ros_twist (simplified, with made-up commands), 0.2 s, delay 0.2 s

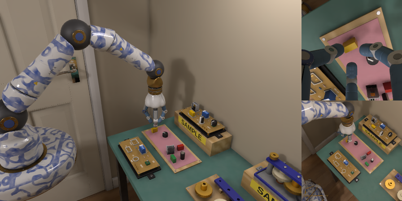R 567 165 63, -1 -1 -100, 78 -62 0, 27, tips 0 -21 146, 18 11 146, -18 11 146. Base. Camera 412 -693 658, 14 86 -49, 99 -17 -2

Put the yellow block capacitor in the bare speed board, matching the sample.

twist: {linear: {x: 0.007, y: -0.002, z: -0.035}, angular: {x: 0.00, y: 0.01, z: -0.05}}
gripper: {position: 0.027}
thumb: {thumb_x: 0.000, thumb_y: 0.000, thumb_z: 0.000}
index: {index_x: 0.000, index_y: 0.000, index_z: 0.000}
middle: {middle_x: 0.000, middle_y: 0.000, middle_z: 0.000}
cmd_vel: {linear: {x: 0.000, y: 0.000}, angular: {z: 0.00}}
